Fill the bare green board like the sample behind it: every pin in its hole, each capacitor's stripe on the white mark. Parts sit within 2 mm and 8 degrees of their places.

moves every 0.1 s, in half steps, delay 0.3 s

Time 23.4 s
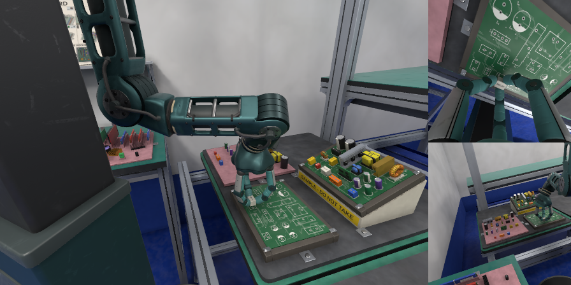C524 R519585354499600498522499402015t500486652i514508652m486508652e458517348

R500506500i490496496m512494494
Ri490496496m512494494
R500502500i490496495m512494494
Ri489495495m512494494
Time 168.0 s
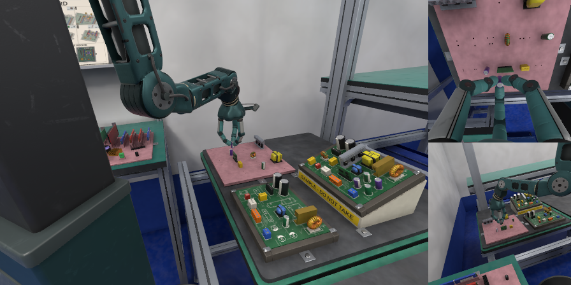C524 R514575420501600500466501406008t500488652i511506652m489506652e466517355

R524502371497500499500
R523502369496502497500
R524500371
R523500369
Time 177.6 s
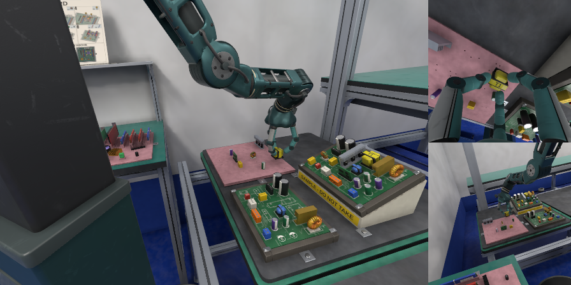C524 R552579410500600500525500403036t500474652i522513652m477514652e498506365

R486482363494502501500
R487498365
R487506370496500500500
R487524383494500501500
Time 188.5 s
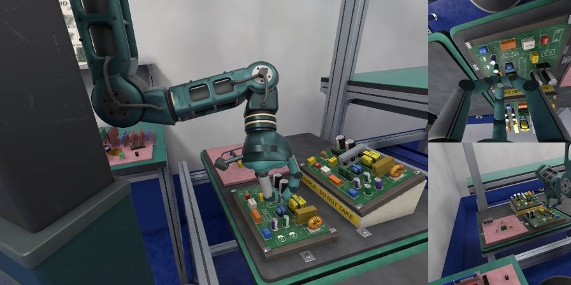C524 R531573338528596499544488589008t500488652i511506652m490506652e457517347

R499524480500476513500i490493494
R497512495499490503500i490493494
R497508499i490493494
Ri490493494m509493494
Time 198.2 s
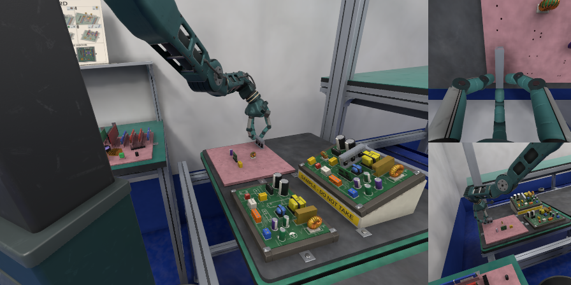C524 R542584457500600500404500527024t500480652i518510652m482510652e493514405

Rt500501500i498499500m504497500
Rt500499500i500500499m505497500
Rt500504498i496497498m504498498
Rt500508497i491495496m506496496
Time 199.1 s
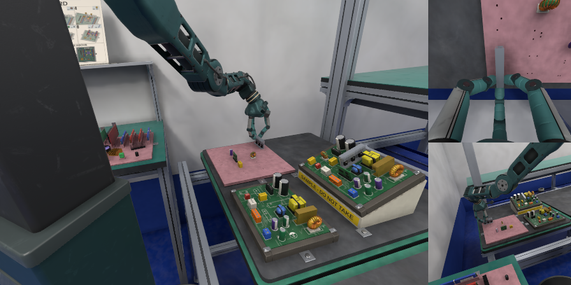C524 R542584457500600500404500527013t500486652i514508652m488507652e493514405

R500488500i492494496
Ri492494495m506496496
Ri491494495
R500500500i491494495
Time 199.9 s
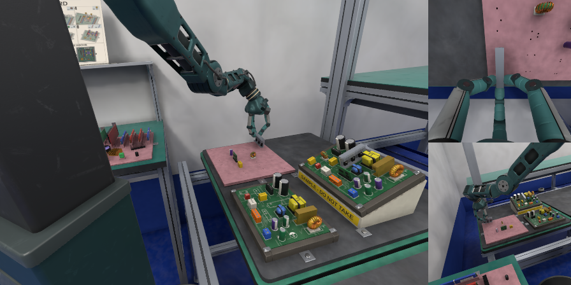C524 R542581457500600500404500527012t500486653i514508652m489507651e493515405

R500448500t500508496i491493494m507496496
R503444505505500497500i490492494
R509442513512504496500t500509496i490492494m508495496
R522436525523510493500i490492494m507495496
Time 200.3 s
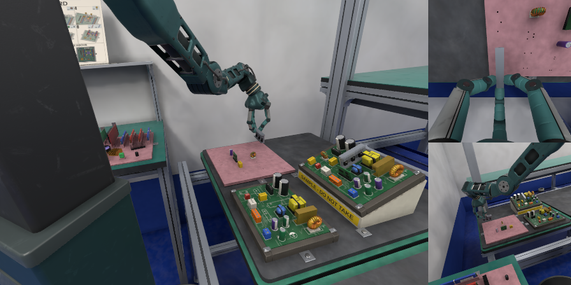C524 R542575457500600500404500527012t500486652i514508652m489507652e492515404

R535426534537516490500i490492494
R542420530551528490500i490492494
R548422518560538494500i490492494
R555436498564550503500i491492494
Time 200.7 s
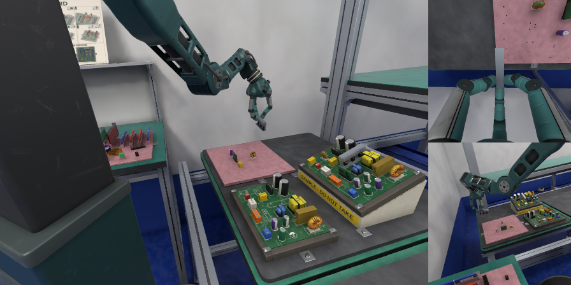C524 R545561461505599513405501532012t500486652i514508652m489507651e493516404

R561456480566562511500i491491494
R568478458568572519500i491491494
R573496440566578524500i491491494
R574502421565584530500i491491494
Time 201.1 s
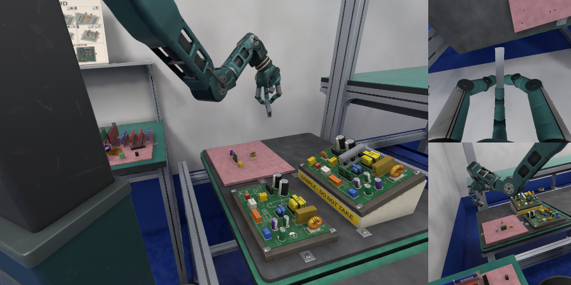C524 R557546465517584551420482557012t500486652i514508652m489507651e496520398

R573502406565588530500i491491494
R568502391563588531500i491491494
R561502379561590531500t501509495i491491494
R551500368558590531500i491491494m507496496
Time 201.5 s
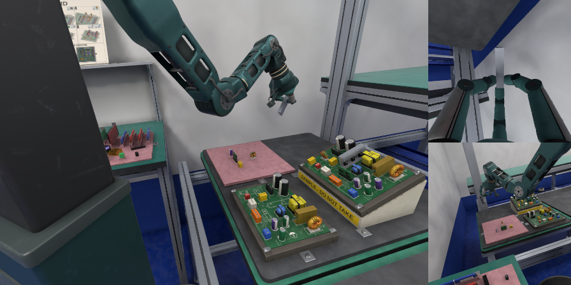C524 R573544451541559569468438572012t500486652i514508652m489507651e499526385

R539500361558592531500i491491494
R522500356558590529500i491491495m506496497
R509500351558590529500i491491494m506496497
R492500353558588529500i491491494m506496497
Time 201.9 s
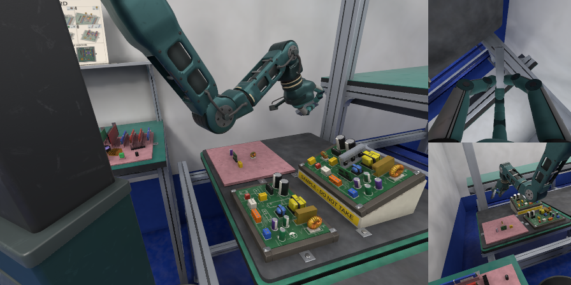C524 R586544424572543554525411538012t500486652i514508652m489507651e498533371

R475500360558586529500i491491494m506496497
R456498367558584529500i491491494m506496497
R441496377557580527500t501509496i491491494m506496497
R426496392557578527500t501509496i491491494m506496497
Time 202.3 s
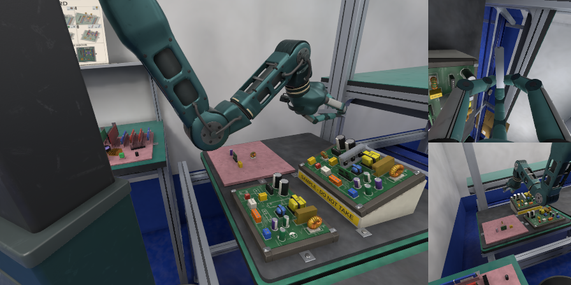C524 R587544392587545519549417474012t500486652i514508652m489507651e493538360

R413496405556574530500t501509496i491490494m506496497
R403498424556570530500t501509496i491490494m506496497
R397502440552566532500t501509496i491490494m506496497
R399518457549560538500i491490494m506496497
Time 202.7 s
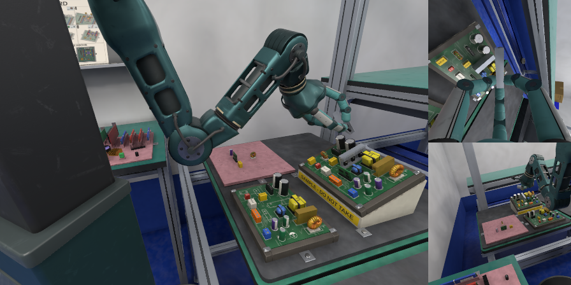C524 R573544366578561492531449420012t500486652i514508652m488507652e484542351

R405536472543552543500t501510495i491490494m506496497
R418558486536542549500t501510495i491490494m506496497
R432574495529534552500i491490494m506496497
R444580500523526553500t501509496i491490494m506496497
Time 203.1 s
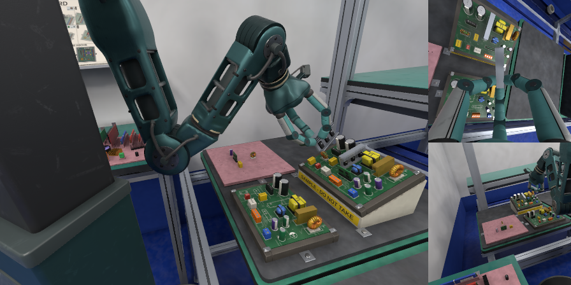C524 R550547354554583488496488401012t500486652i513508652m488507652e474544347

R454576501517518545500t501509496i491490494m506496497
R470566502510510533500i491490494m505496497
R483554502506504520500t501510495i491490494m505496497
R492546502t501510495i491490494m505496497
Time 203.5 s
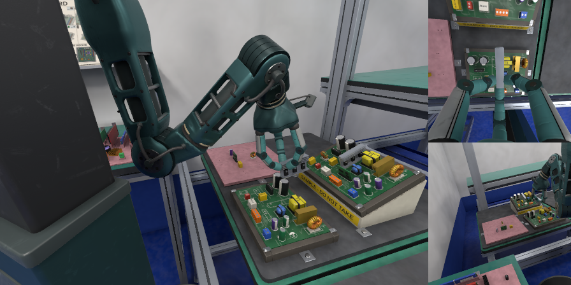C524 R535562353518598498475502403012t500486652i514508652m488507652e468545346

R497542499t501510495i491490494
R500534500t501509495i491490494
R500524500i491490494
R500516500t501509496i491490495
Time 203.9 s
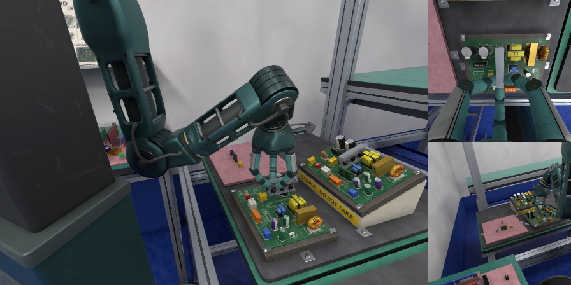C524 R531574354505600501471503404012t500486652i514508652m488507651e465545347

R500508500500500500500t501509496i491490495
Rt501510496i491490494
R500500500t501510495i490489493m505497498
Rt501510495i491489493
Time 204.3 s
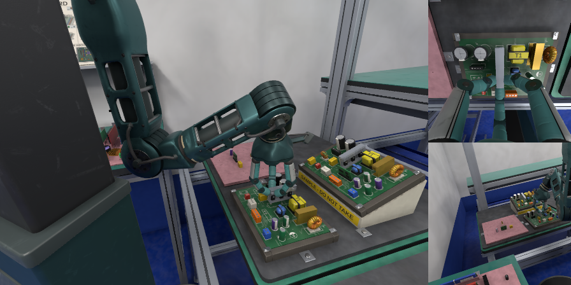C524 R531579354505600501472503404012t500486652i514508652m488507651e463545347

Rt501509495i491490494
Rt501509495i492490494
Rt501509495i492490494
Ri492490494
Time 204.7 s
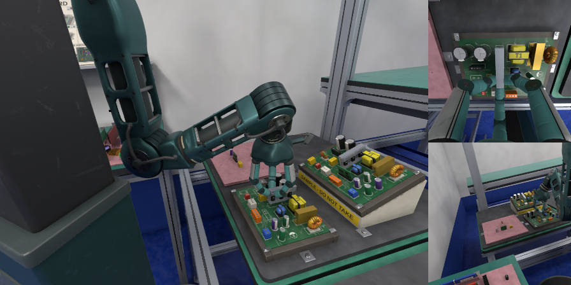C524 R531579354505600501472503404012t500486652i513508652m488507652e462545347

Rt501509496i491489494
R501500502t501509496i491489494
R503502501t501509496i491489494
R502504499i491489494m504497498
R500504500i491489494m504497498
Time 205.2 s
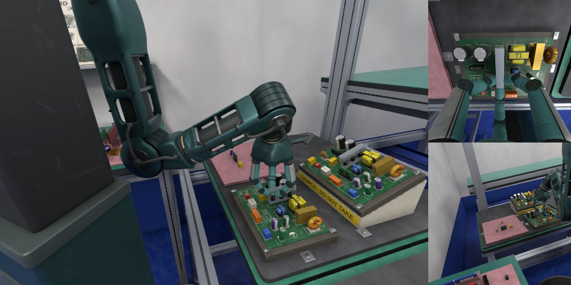C524 R531579354505600501472503404012t500486652i514508652m488507652e462545347

R500504500i491489494m504497498
R500506500i491489494m504497498
Ri491489494m504497498
Rt501510495i491489494m504497498
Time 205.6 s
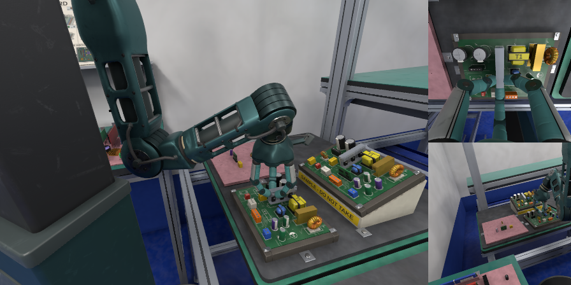C524 R532580354505600501472503404012t500486652i513508652m488507652e462545347

R500500500t501510495i491489494m504496498
Rt501510496i491490494m504496498
Rt501509495i491490494m504496497
Rt501509495i491490494m504496497
R500504500t501509495i491490494m504496497
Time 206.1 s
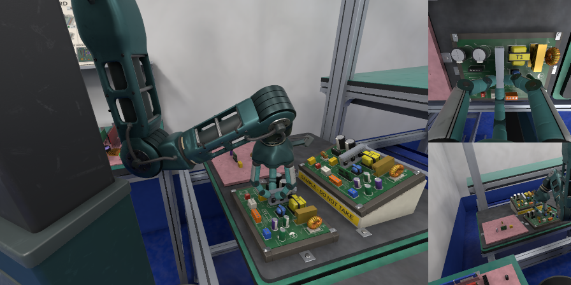C524 R532581354505600501472503404012t500486652i513508652m488507652e462545347

R500506500t501507497i493492496m503497499
Rt500502499i498497499m501499500
Rt500499500i501500500m499500500
Rt500499500i501501500m499501500
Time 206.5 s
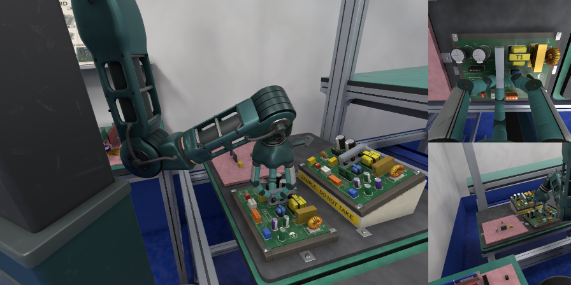C524 R532581354505600501472503404012t500486652i514508652m488507651e462545347

Rt500499500i501501500m498501500
R500500500t500498500i502501500m498501500
Rt500496500i503502500m496502500
hold
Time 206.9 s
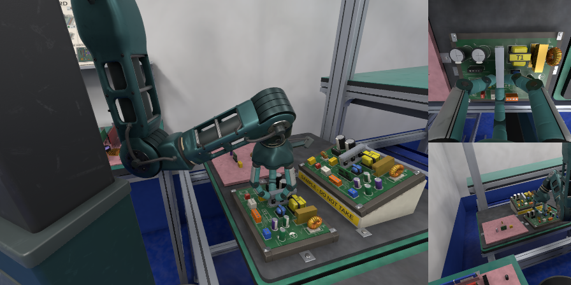C524 R532582354505600501472503404016t500484652i515509652m487507652e462545347

Rt500497500i501501500m497502500
hold
Rt500499500
Rm499501501
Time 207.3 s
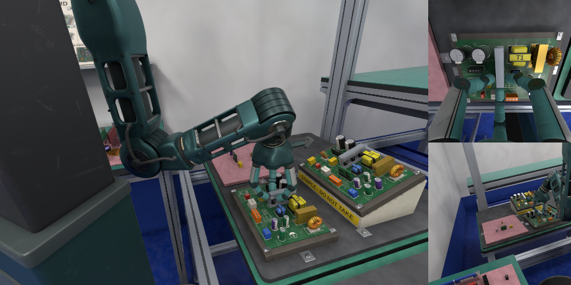C524 R532582354505600501472503404023t500480652i518510652m484509652e462545347

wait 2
R500492500
R499484503
R497468511500498500500
R494456523500492500500t500503500i498499500m503498500
R486458552498482501500t500502499i497498498m504498498
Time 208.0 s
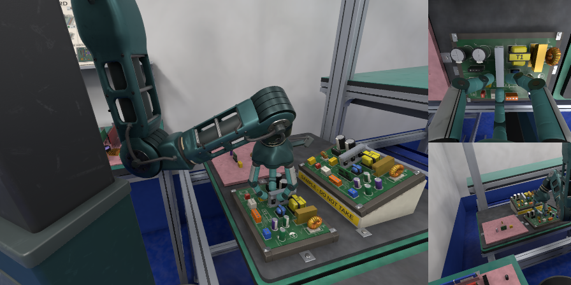C524 R532581354505600501472503404026t500479652i518510652m482511653e462545347

R479470583499472503500t500506498i493496497m508495496
R474484608499464503500t500501500i499500500m501499500
R471494623499458503500t500502499i497498499m503498499
R468498631499456503500t500504499i495497498m506497498
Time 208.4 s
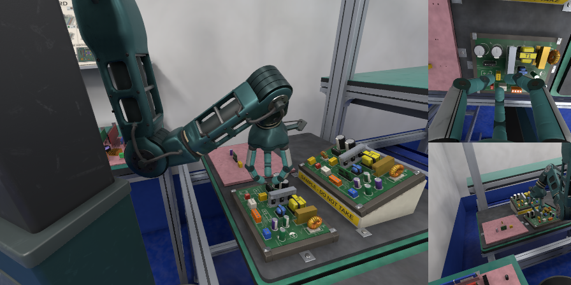C524 R529573362505600501481502402020t500481652i516509652m484509652e464545347

R467500632499456503500t500499501i501501501m499501501
R467502632499456503500t500501500i499499500m501499500
R467506632502456504500t500498501i503502502m496503502
R468518631502456504500t500499501
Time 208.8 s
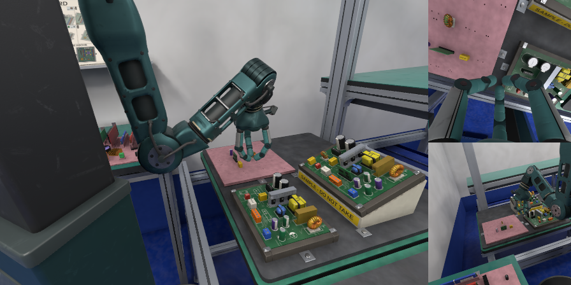C524 R523571388503600500511500401010t500485651i511506650m490506650e468545350

R470532626502456504500
R473544609501462502500i501501501
R478548588501470502500
R487536554501482502500
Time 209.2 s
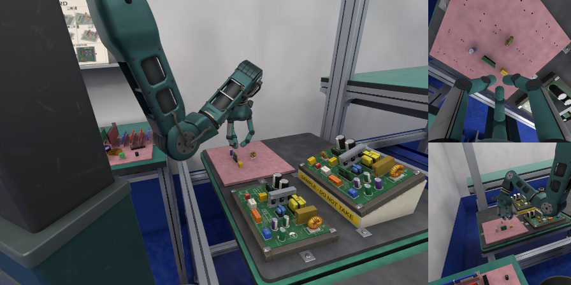C524 R516574416501600499542499409016t500483652i514508652m486508652e476543360

R496522527503490501500
R500512509
R499508503
hold
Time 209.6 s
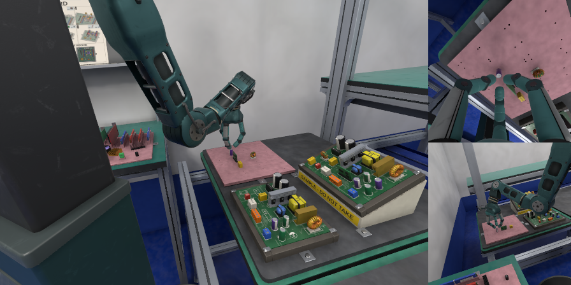C524 R512582431500600499559499419017t500483653i515508652m486508652e480540369

hold
hold
hold
hold
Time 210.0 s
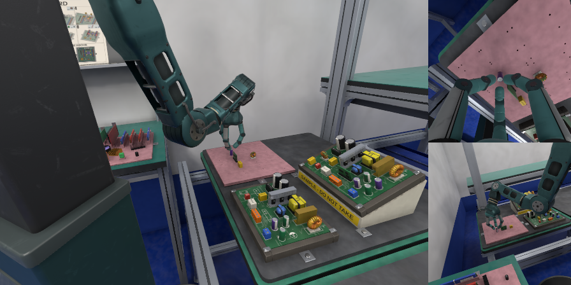C524 R512583432500600500559500420017t500483653i515508652m486508652e480540370

R502506499500502500500
R503512501
R501516502500502500500
R501516502
R500514500
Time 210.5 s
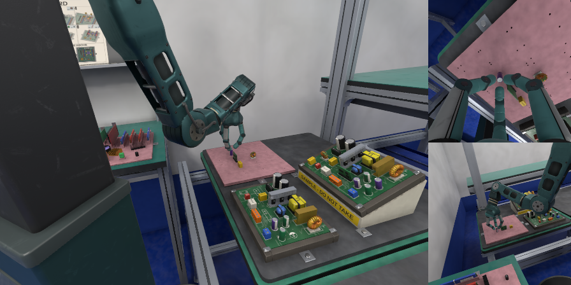C524 R512584432500600500559500419017t500483653i515508652m486508652e480540370

R500510500
hold
hold
Rt500503500i498499500m501499501
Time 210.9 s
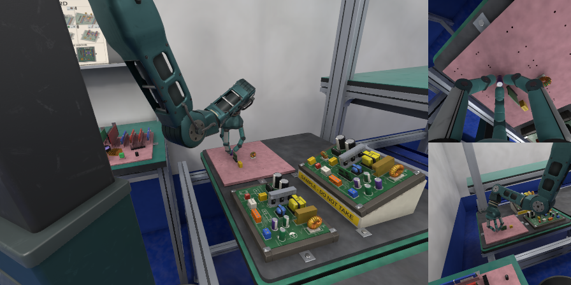C524 R512587432500600500558500419017t500483653i515508652m486508652e479540369

Rt500505500i496497500m503498501
Rt500505500m504498500
Rt500505500i495497500m505497500
Rt500501499i498499499m502499499
Rt500504497i494497496m506496496
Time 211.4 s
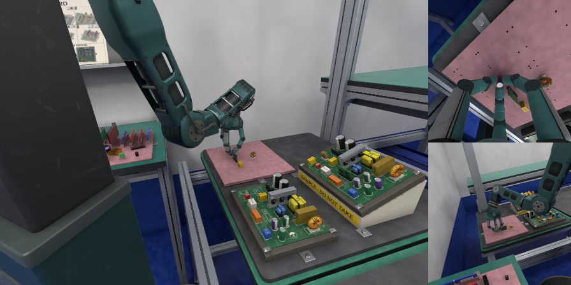C524 R512588432500600500558500419012t500487653i512507653m487507653e479541369

Rt500507496i490494494m510494494
Rt500509495i489494493m512493493
Rt500508496m511494494
R500496500
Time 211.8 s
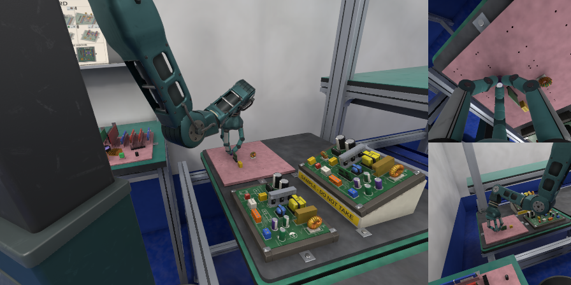C524 R512587432500600500558500419009t500488652i511506652m489507653e479541369

R500492500
R500488500
R500486500
R500490500
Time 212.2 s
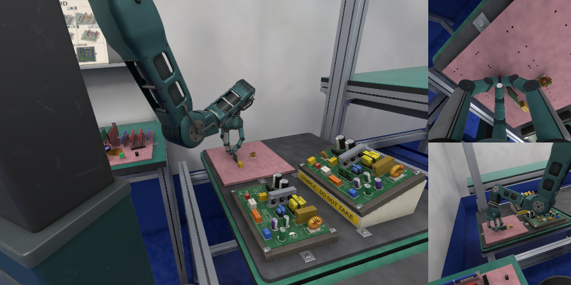C524 R512587432500600500558500419008t500488652i511506652m489506652e479541369

hold
hold
R500494500
R502484499
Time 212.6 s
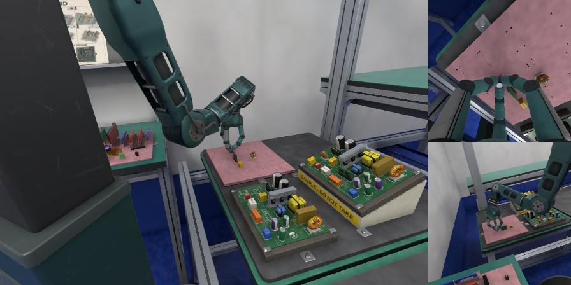C524 R512585432500600500558500419008t500488652i511506652m489506652e479540369

R502464495500504500500
R503448485500508500500
R509442457500518500500
R517446428499530503500
R524462402499542503500
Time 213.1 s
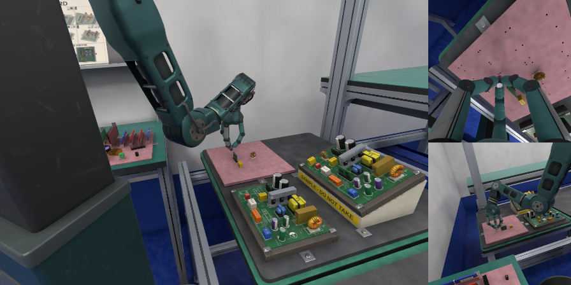C524 R512581432500600500557500418008t500488652i511506652m489506652e480540370

R529480382499552503500
R531492372496556502500
R531498372496556502500
R532502371496556502500
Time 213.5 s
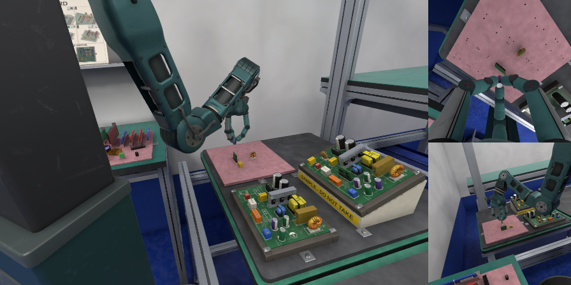C524 R516570418499600501539501408008t500488652i511506652m489506652e478542363

R532502371496558502500
R532502371496558500500
R532502371496556500500
R534502370494556501500
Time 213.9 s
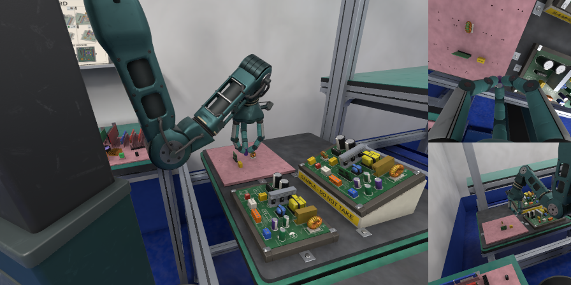C524 R522569391498600500499500400008t500488652i511506652m489506652e471545352

R534502370494558501500
R532504371496558500500
R532510374496554500500
R529526391495546503500
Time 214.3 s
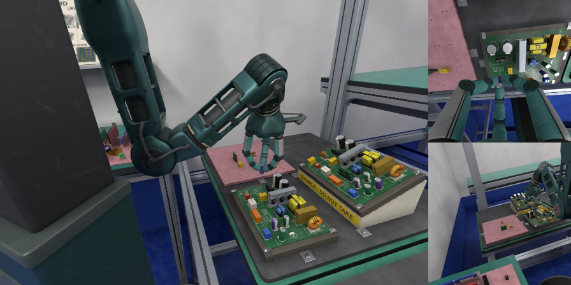C524 R529569363497600500458499409008t500488652i511506652m489506652e467545348

R524540411495538503500
R515550443496524500500
R508550471496512497500i491494495m511493494
R503538489
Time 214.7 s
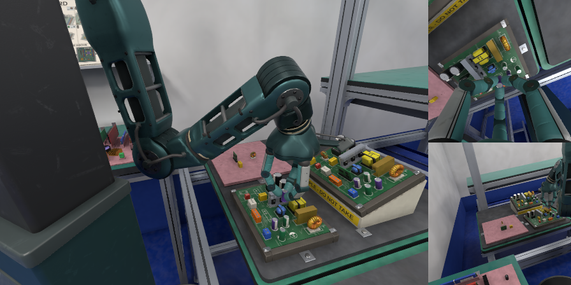C524 R535572338495600500427496432008t500488652i511506652m489506652e470545344

R501522497
R500512500500500500500
R500508500
hold
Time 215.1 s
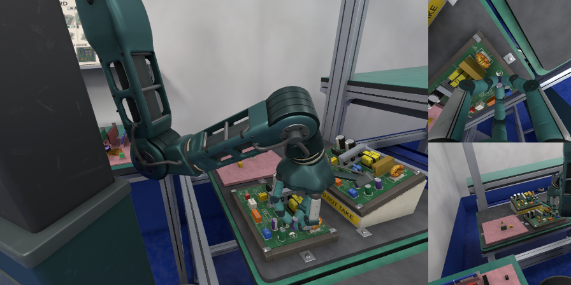C524 R537581330495600499419495442008t500488652i511506652m489506652e469545344

hold
R501500502
hold
hold
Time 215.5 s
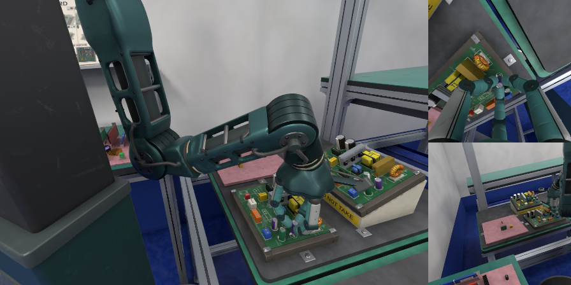C524 R537583329495600499419495442008t500488652i511506652m489506652e468545344

hold
R500502500
R500504500i491493495m510493494
R500504500
R500504500i491493495m510493494
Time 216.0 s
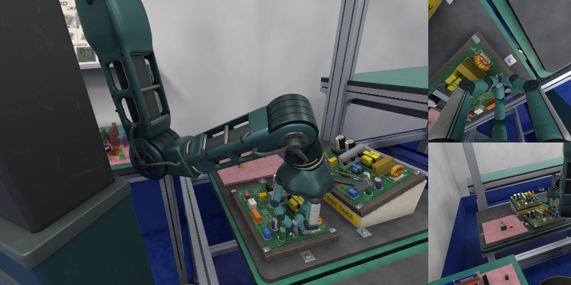C524 R537583330495600499419495442008t500488652i511506652m489506652e468545344

R500504500i491493495m510493494
R500504500i491493495m510493494
R500504500i491493495m510493494
Ri491493494m510493493
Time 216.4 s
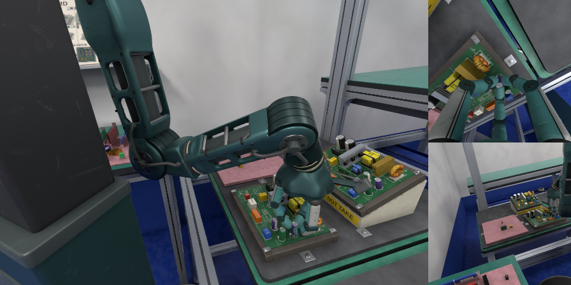C524 R537584330495600499419495442008t500488652i511506652m489506652e468545344

Ri491493494m510493493
Ri491493495m510493494
Ri491493494m510493494
R500502500i491493494m510493494
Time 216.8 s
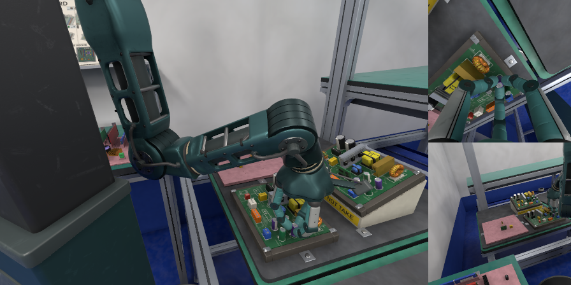C524 R537585330495600499419495442008t500488652i511506652m489506652e468545345

R500504500t500506497i493495496m508494496
Rt500502499i498498499m503498499
Rt500499500i501500500m499500500
Rt500499500i501501500
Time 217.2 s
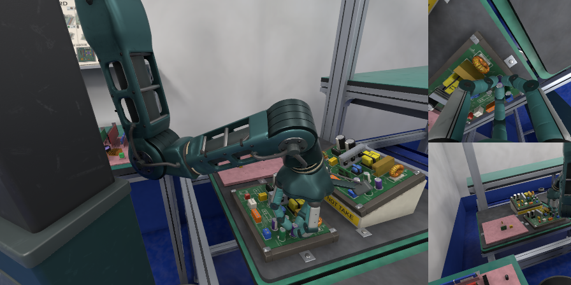C524 R537585330495600499419495442008t500488652i511506652m489506652e468545345

Rt500498500i501501500m498501500
Rt500498500i502501500
hold
hold
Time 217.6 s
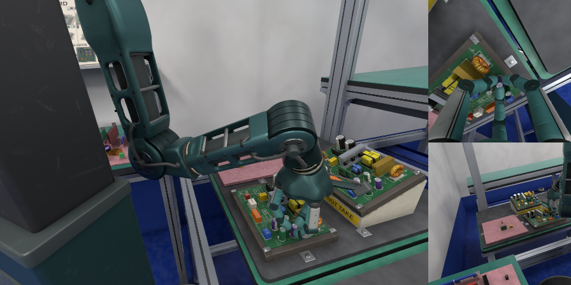C524 R537585330495600499419495442011t500487652i512507652m488507652e467545345

Rt500499500
Rt500499500m499501500
Rt500499500i501500500
Rt500499500
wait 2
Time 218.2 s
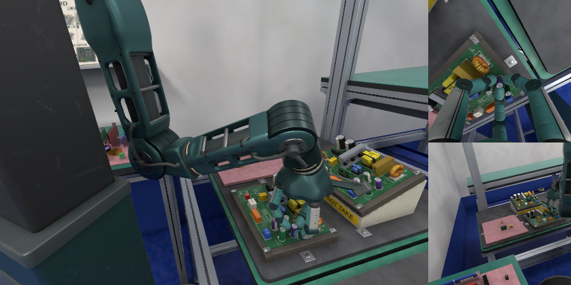C524 R537585330495600499419495442016t500484652i514508652m486508653e467545345

R500494500
R498484501
R498468510500498500500
R499458525502496499500
R496462554502490499500
R493474582502482499500t500498500i502501500m498501500
